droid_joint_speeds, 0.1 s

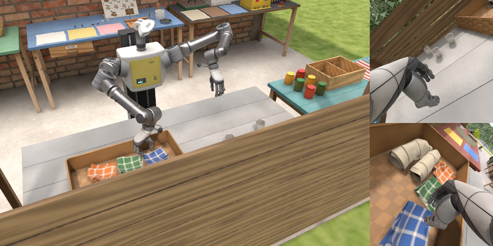R joints 104 41 -113 58 -76 85 -60, 733 -219 85, 0 23 -97, 1 -97 -23, 33, tips 15 26 134, 25 75 135, 7 76 136, -11 76 131. L joints 110 102 -99 124 -96 60 -131, 499 336 187, 0 0 -100, -100 0 0, 50, tips 13 -18 134, 25 -84 136, 6 -84 135, -11 -84 131. Torso joints 565. Base. Camera 1848 -509 1188, -71 33 -62, 42 91 0

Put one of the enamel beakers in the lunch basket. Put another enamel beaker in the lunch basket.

[0.18, -0.09, -0.03, -0.07, -0.06, 0.23, -0.14, 0.68, 0.000, 0.000, 0.000, 0.000, 0.000, 0.000, 0.000, 0.000, 0.000, 0.000, 0.000, 0.000, 0.00, 0.00, 0.00, 0.00, 0.00, 0.00, 0.00, 0.52, 0.000, 0.000, 0.000, 0.000, 0.000, 0.000, 0.000, 0.000, 0.000, 0.000, 0.000, 0.000, 0.000, 0.000, 0.000, 0.00]
